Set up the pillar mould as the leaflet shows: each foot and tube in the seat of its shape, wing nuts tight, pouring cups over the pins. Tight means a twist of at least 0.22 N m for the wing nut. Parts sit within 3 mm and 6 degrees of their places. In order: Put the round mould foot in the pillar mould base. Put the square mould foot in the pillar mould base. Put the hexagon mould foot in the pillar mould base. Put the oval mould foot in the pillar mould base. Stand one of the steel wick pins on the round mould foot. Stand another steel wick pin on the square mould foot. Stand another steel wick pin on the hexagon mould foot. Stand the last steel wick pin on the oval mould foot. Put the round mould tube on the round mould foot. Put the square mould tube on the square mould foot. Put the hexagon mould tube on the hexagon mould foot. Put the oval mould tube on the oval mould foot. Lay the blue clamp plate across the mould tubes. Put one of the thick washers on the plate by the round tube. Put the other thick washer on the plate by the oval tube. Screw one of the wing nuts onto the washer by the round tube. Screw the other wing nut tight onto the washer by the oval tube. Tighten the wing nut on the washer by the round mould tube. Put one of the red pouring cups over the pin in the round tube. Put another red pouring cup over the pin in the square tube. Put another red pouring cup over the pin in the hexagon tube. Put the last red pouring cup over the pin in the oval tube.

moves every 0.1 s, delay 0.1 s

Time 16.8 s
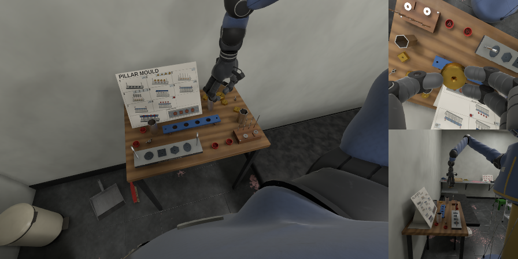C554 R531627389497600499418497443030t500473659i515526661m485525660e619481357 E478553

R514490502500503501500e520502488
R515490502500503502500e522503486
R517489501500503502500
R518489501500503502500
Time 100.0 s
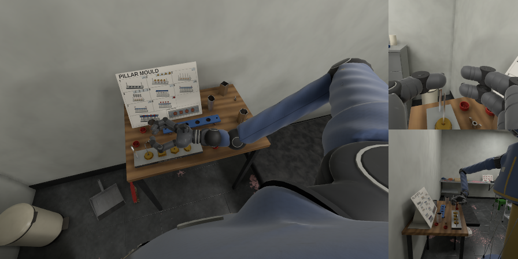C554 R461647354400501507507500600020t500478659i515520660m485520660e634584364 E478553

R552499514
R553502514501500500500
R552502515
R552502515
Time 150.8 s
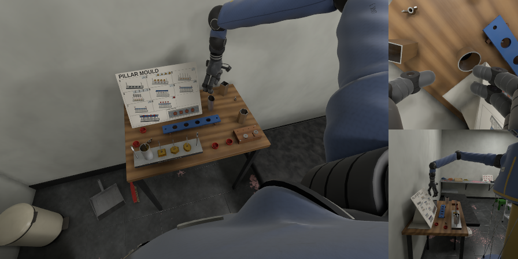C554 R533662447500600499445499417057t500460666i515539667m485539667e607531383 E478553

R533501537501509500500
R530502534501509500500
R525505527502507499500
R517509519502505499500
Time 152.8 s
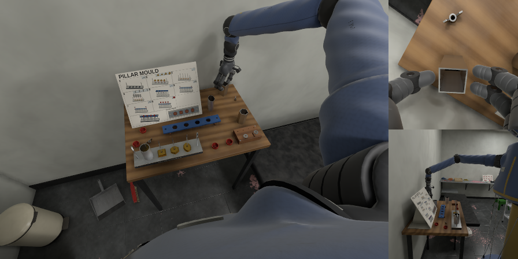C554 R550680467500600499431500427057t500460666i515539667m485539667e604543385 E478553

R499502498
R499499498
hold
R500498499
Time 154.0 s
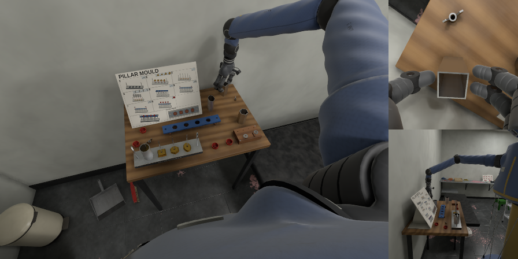C554 R550681467500600500431500427057t500460666i515539667m485539667e604544385 E478553

hold
Rt500505494i500495493m500495493
Rt500506493
Rt500504494i500495494m500495494
Ri500496498m500496498
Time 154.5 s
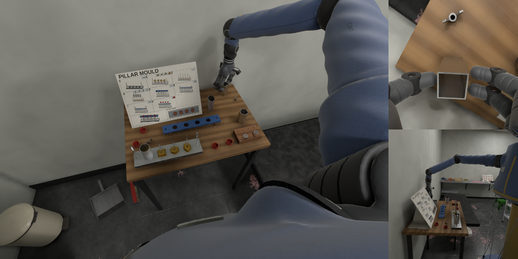C554 R550681467500600500431500427046t500465659i515534660m485534660e604544385 E478553

Ri500495500m500495500
Rt500501500i500495500m500495500
Rt500502500i500495500m500495500
Rt500503500i500495500m500495500
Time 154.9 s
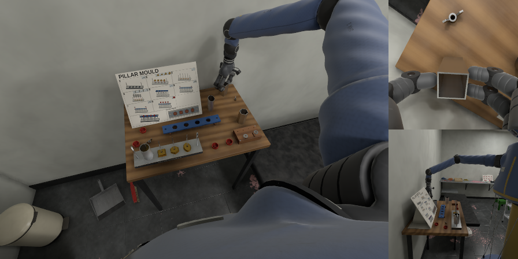C554 R550681467500600500431500427041t500466658i515529660m485529660e604544385 E478553

Rt500503500i500495500m500495500
Ri500499500m500499500
Rt500506498i500498498m500498498
Rt500509497i500495497m500495497
Rt500510497i500493497m500493497
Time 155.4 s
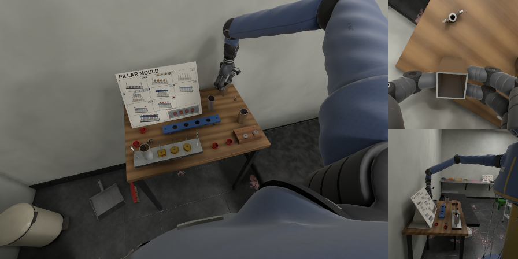C554 R550681467500600500431500427037t500468658i515527660m485527660e604544385 E478553

Rm500492497
Rt500509497
Ri500492498
hold
R499495499
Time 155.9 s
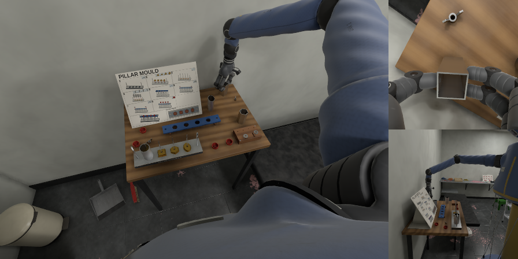C554 R550681467500600500431500427036t500469658i515527660m485527660e604544385 E478553

R499491499
R499483498
R499474497
R496464493500499500500
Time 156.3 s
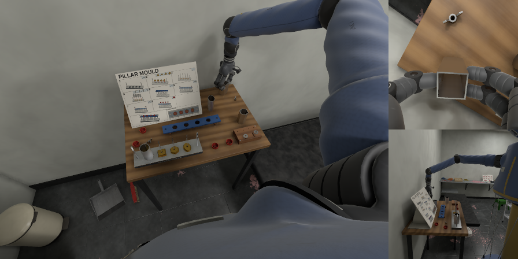C554 R550678467500600500431500427036t500469658i515527660m485527660e605542384 E478553

R491457487500497500500e505480496
R484456480500495500500e503476496
R478461471499493499500
R473470464499492499500
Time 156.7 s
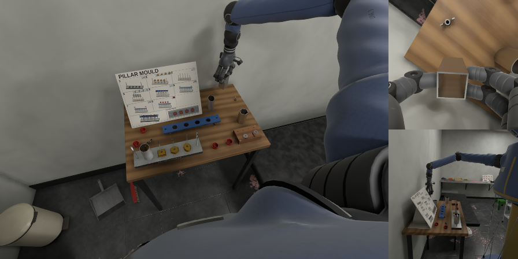C554 R545659461500600501435500424036t500469658i515527660m485527660e610530381 E478553

R470480460499491500500
R467487458499490500500
R466490456499489500500e495492501
R466491456499489500500
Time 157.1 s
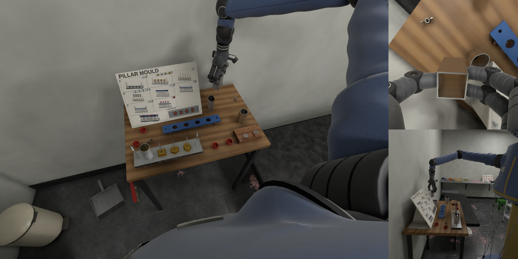C554 R532651444500600501447501415036t500469658i515527660m485527660e611526380 E478553

R466490456499489500500
R466491456499489500500
R466491457499490500500e489495504
R467492456499490500500e486494505
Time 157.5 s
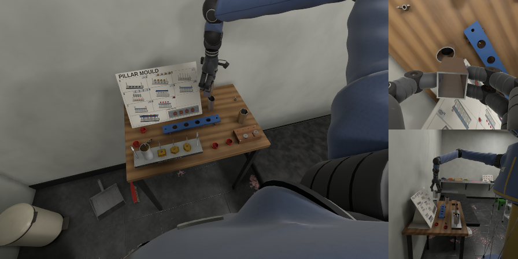C554 R520648428500600501460501408036t500469658i515527660m485527660e609524381 E478553

R467492456499489500500e486493505
R466491456499489500500
R466491457499490500500
R467491457499490501500
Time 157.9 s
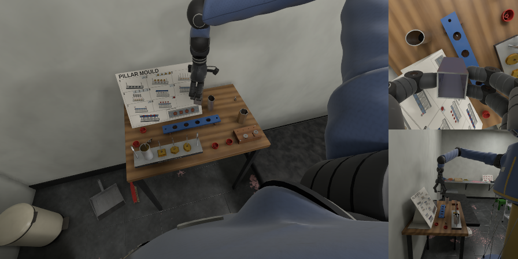C554 R503645408501600500477500403036t500469658i515527660m485527660e599519384 E478553

R467491456499489501500e477494506
R467491457500489500500e472491507
R466491457500490500500e469493507
R466491456499490500500e470495507
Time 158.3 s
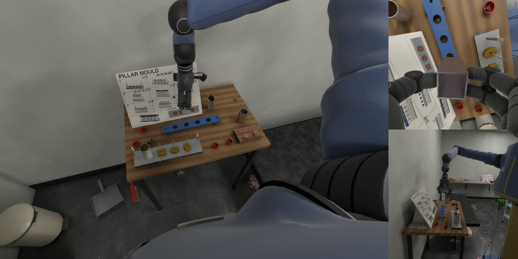C554 R489642390500600501492501400036t500469658i515527660m485527660e586516387 E478553

R467491456499490500500e467495506
R467491456499489500500e463492505
R467492456499489500500
R467492457499490500500
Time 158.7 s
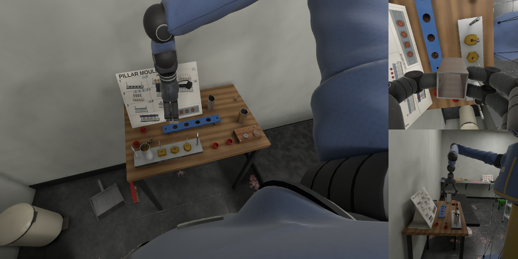C554 R475638371501600500508500400036t500469658i515527660m485527660e570511390 E478553

R468494458499490500500
R473501465500492501500
R481512474500494501500e474508503
R489516485
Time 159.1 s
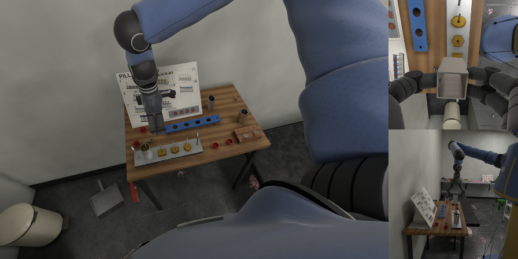C554 R463638356500600500521500402036t500469658i515527660m485527660e553512391 E478553

R496513494499498500500
R499508498
hold
R499500498
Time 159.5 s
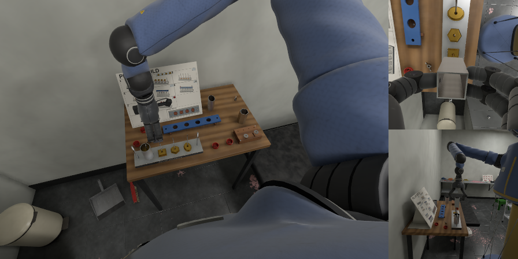C554 R461643353500600499524499403036t500469658i515527660m485527660e551515392 E478553

hold
hold
Ri500492496m500493498
hold
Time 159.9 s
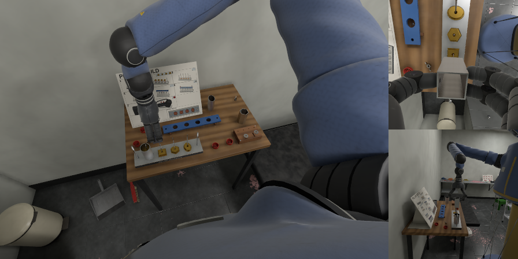C554 R460644353500600499524499403036t500469658i515527660m485527660e551515392 E478553

hold
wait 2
R500499499
hold
hold
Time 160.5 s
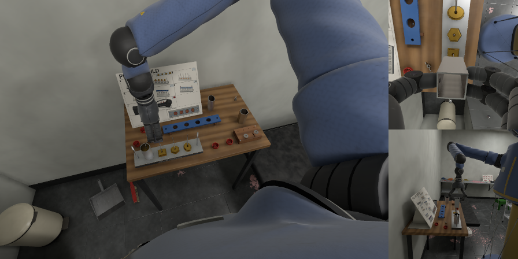C554 R461644353500600499524499403036t500469658i515527660m485527660e551515392 E478553

hold
R499503497501501501500
R499507495502501502500t500508497i500493497m500494498
R500509496i500494498
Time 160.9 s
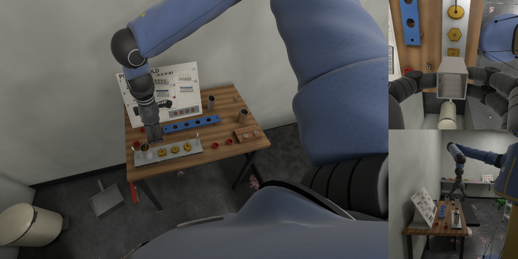C554 R461645353499600500523500403036t500469658i515527660m485527660e551516392 E478553

R500510498
R499517499t500507498
R499524499e495518503
R499531499m500495499e495522504
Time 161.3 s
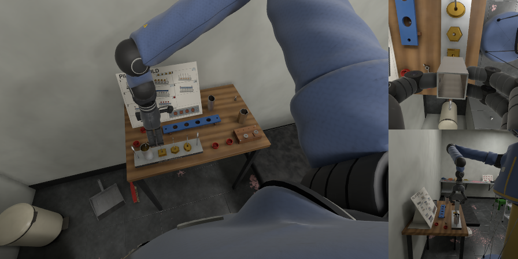C554 R461652353498600501523501403036t500469659i515527660m485527660e550520393 E478553

R500533499e496526504
R500532499e498526504
R499527499
R499521498
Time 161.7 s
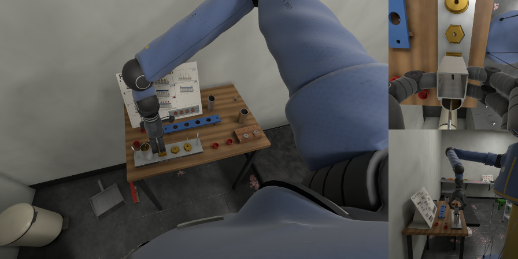C554 R461668353499600501523501403036t500469659i515527660m485527661e547532395 E478553

R499516498
R500511498
R500506499
R500503499
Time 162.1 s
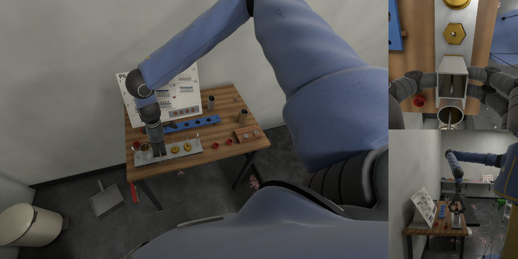C554 R461673353499600501523501403036t500469659i515527660m485527661e546537396 E478553

R499503499
R499503498
R499503498
R500502499
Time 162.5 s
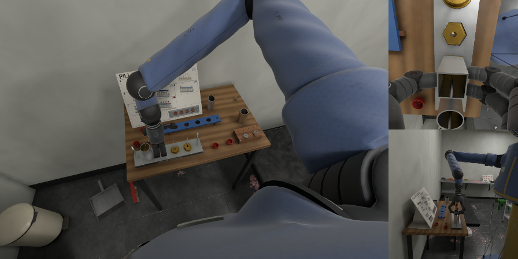C554 R461675353498600501523501403036t500469659i515527660m485527661e545539396 E478553

R500502499
R499502499
R499502499
hold
hold
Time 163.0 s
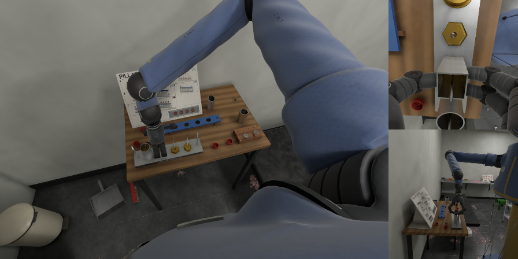C554 R461676353498600501523501403037t500468658i515527659m485527660e546539396 E478553

Rt500503499i500497499m500497499
Rt500500501i500499500m500499500
R499500498t500498500i500501500m500501500
R499498499t500497500i500503500m500503500
R499494499t500497500i500504500m500504500
R500488499t500495503i500509504m500510504
R501479498t500493510i500513512m500513512e506484499
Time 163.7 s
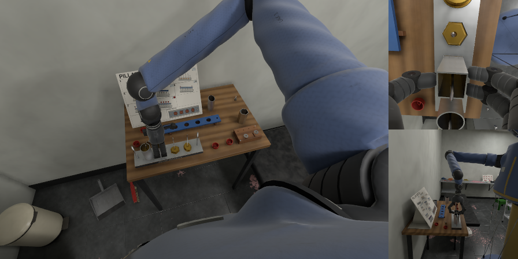C554 R461675353498600501523501403043t500465659i515530660m485530660e546538396 E478553

R505473499t500493510e510479498
R521478505e528484498
R540488510t500498503e549492498
R551495513t500498502i500500501e562497497
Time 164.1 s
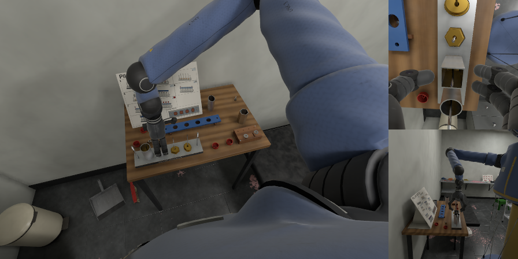C554 R468666355498600501523502403063t500457669i515543671m485543672e558530395 E478553

R552497514e562499494
R552499514500501499500t500500499e560500491
R551499514t500501499e562501488
R550498515e563501485
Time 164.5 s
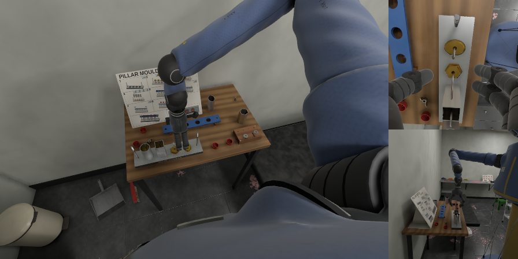C554 R490665361498600501522501403065t500456671i515543672m485543672e584530391 E478553

R551498517e563502481
R551499519500501499500e562503478
R550499521e560504475
R548498523e557503473
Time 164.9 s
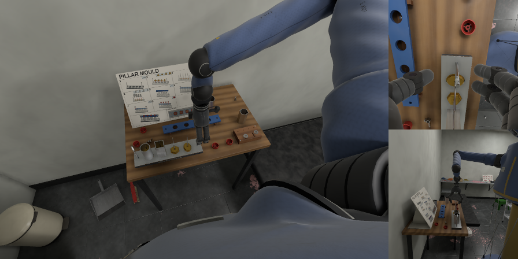C554 R512665369498600501522501402064t500457670i515543672m485543672e611530381 E478553

R548498524e552504472
R546497527e550507471
R545498528500501499500e549519470
R545499530e543519471
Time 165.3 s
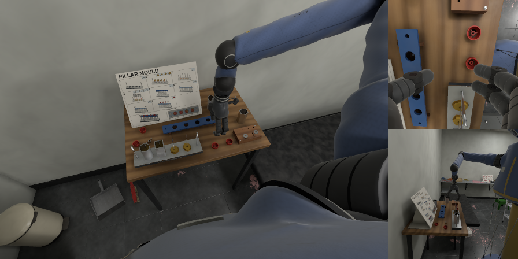C554 R533665380498600500522501402064t500457670i515543672m485543672e633534368 E478553

R544499531e536512473
R542498533501501499500e529507476
R541497533e524506479
R541497533e522505480
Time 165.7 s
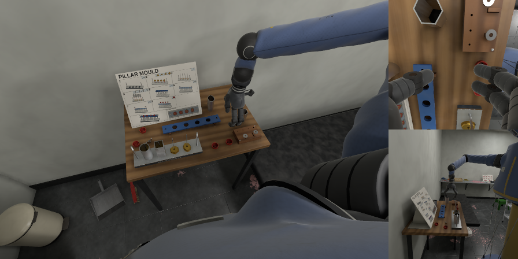C554 R552664394499600500520500402064t500457670i515543672m485543672e646537357 E478553

R538499530e517504484
R531504524
R522507518
R512510509
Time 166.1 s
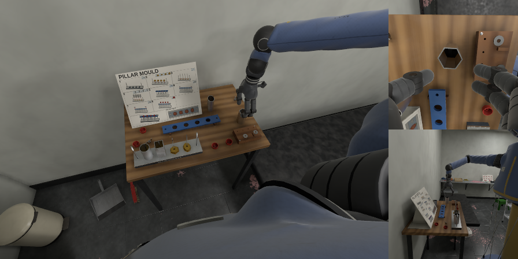C554 R567667406499600500520500402064t500457670i515543672m485543672e652540352 E478553

R503509502501501499500
hold
hold
hold
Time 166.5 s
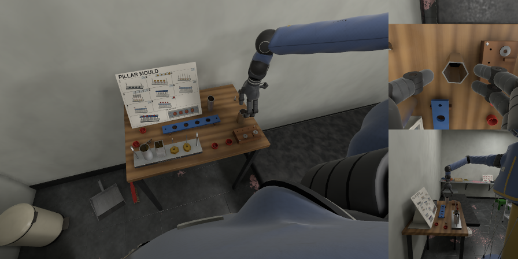C554 R569670408500600500519500402064t500457670i515543672m485543672e652541352 E478553

R500499498
hold
R499502498500499499500
R499505497
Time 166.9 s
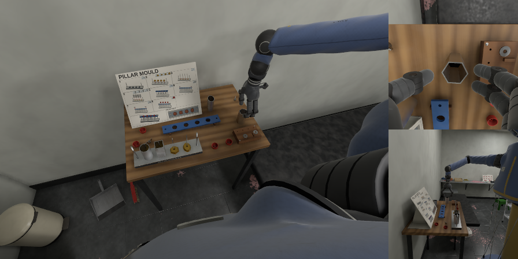C554 R569670408500600500520500402064t500457670i515543672m485543672e651541353 E478553

R499507498
R500508498
R499511498
R499515499e499512502
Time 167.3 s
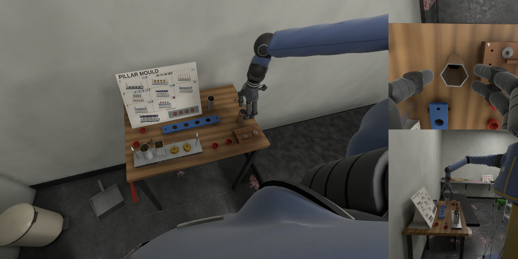C554 R570674407501600500520500402064t500457670i515543672m485543672e650543354 E478553

R499515499e500515501
R500512499e498510502
R500506499
R499502499
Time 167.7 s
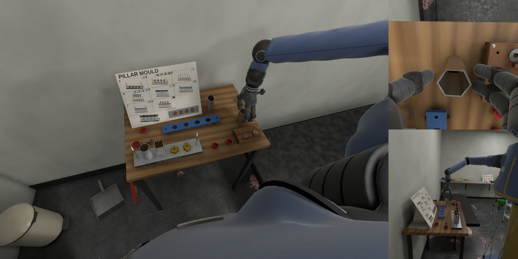C554 R570681407501600500520500402064t500457670i515543672m485543672e650546355 E478553

hold
hold
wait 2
Rt500502498i500496494m500496494
Rt500505492i500495492m500495492
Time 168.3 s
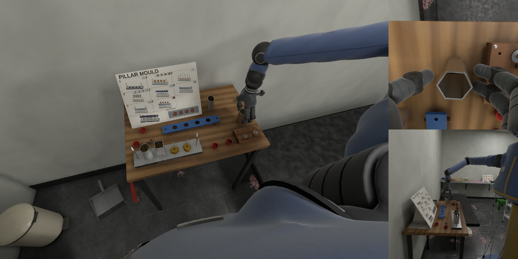C554 R570681408500600500520500402062t500457670i515541671m485542671e650547355 E478553

Ri500495492m500495492
Ri500496493m500496493
Rt500501497i500495495m500495495
Rt500501498i500495497m500495497
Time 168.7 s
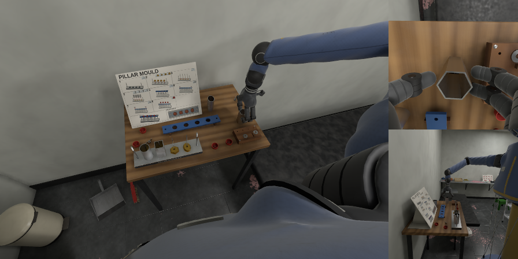C554 R570681408500600500520500402050t500462662i515534661m485535661e650547355 E478553

Rt500502497i500496499m500496499
Rt500503498i500495500m500495500
Rt500504499i500495500m500495500
Rt500504500i500495500m500495500
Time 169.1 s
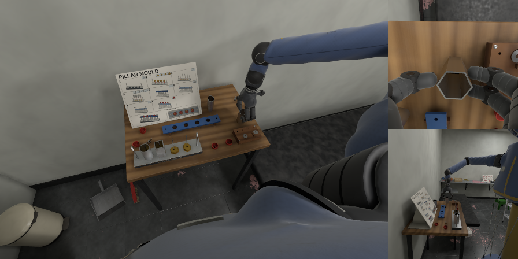C554 R570681408500600500520500402042t500465659i515529660m485529660e650547355 E478553

Ri500495500m500495500
Rt500499500i500499499m500499499
Rt500503498i500497498m500497498
Rt500507497i500495497m500495497
Rt500508497i500494498m500494498
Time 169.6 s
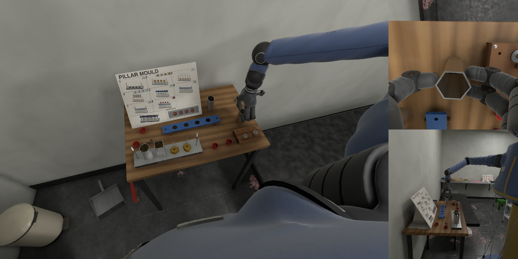C554 R570681408500600500520500402040t500465659i515527660m485527660e650547355 E478553

Rm500494498
Rt500509497i500492498m500491498
Ri500491498
hold
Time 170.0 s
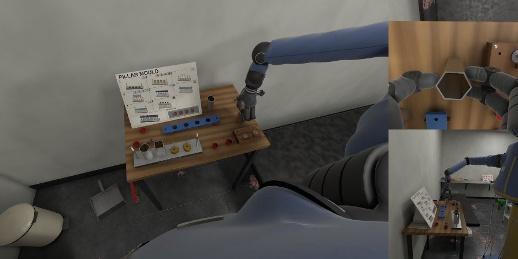C554 R569681408500600500520500402038t500467658i515527660m485526660e650547355 E478553

hold
R499494498
R499488498
R498478498
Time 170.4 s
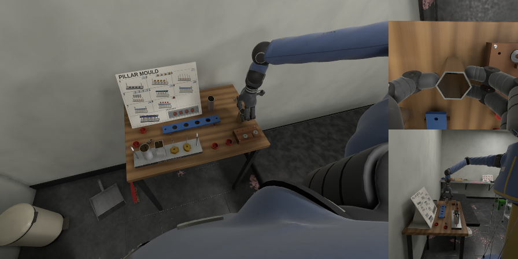C554 R569680407500600500520500402037t500466658i515526661m485526661e650546354 E478553

R495468496
R485462490
R474460484e494487505
R463467479499499500500e485486513
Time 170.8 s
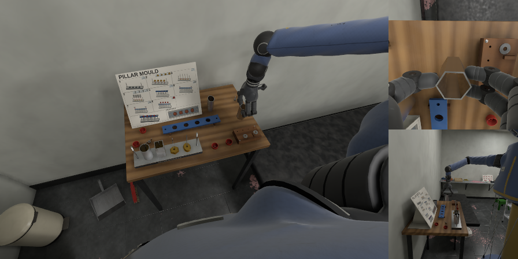C554 R565667405500600501520501402037t500466658i515526661m485526661e650542354 E478553

R456476475e480489518
R453483473e476491521
R452485473500499500500e471491523
R452485473e470491523
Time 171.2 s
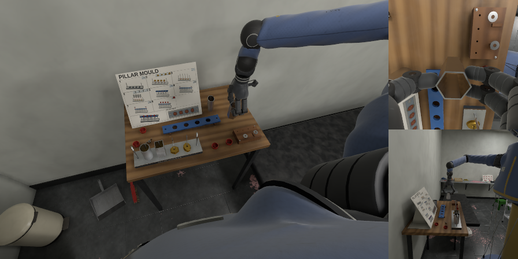C554 R549658397500600500521500402037t500466658i515526661m485526661e643537360 E478553

R452483473e468490523
R452484472499499500500e465490524
R452485472e460487524
R451485472e457474522
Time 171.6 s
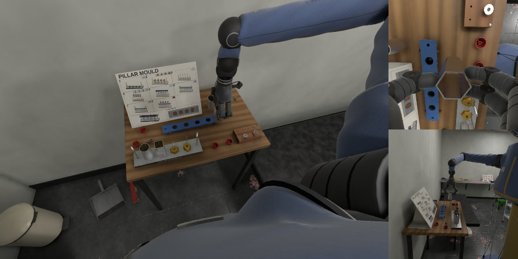C554 R526650384501600501522500403037t500467658i515526661m485526661e623530374 E478553

R452484473e455475520
R452484473e455482519
R453485472499499501500e455487516
R453485472e453487514
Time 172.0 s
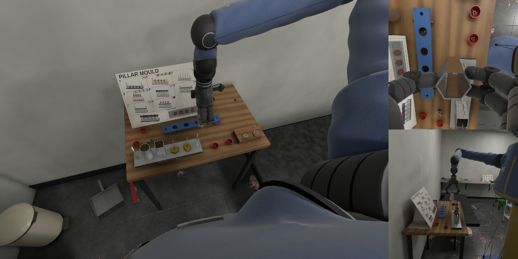C554 R505644373501600501523500403037t500467658i515526661m485526661e601520383 E478553

R452484473500499500500
R453485473
R455489474e451484508
R465501479499499501500e458482503
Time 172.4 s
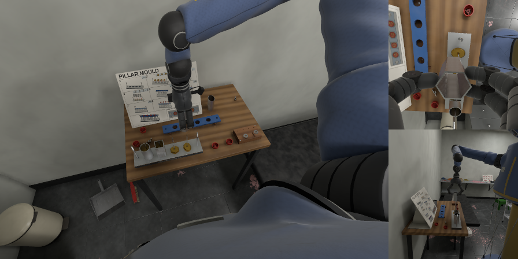C554 R487639363501600501524501403037t500467658i515526661m485526661e583515388 E478553

R476512486e471495503
R488515492
R497511497
R500505499
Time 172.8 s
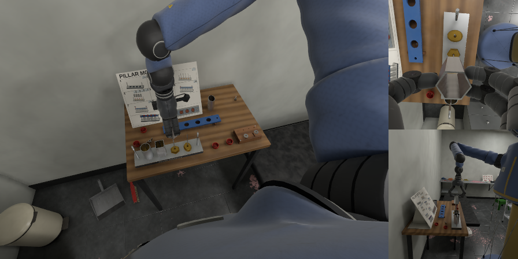C554 R477643357501600500525500403037t500467658i515526661m485526661e568512391 E478553

R500501499
hold
Rt500509498i500491496m500491496
hold
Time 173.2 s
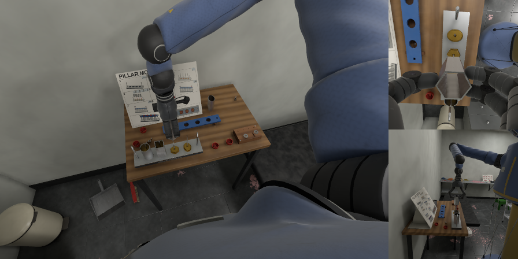C554 R476644357500600500525500403037t500467658i515526661m485526661e567513390 E478553

hold
R500502498500501499500
R499506497499502499500t500508497i500492496m500492496
R499507498t500507498
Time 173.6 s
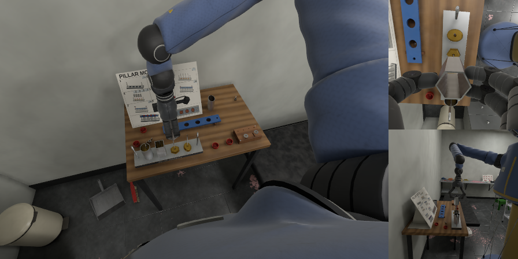C554 R477645357501600500524499403037t500466659i515526661m485526661e567514391 E478553

R499509498m500493497
R499516498i500493497
R499524498t500507498e494518504
R499530499e495521505
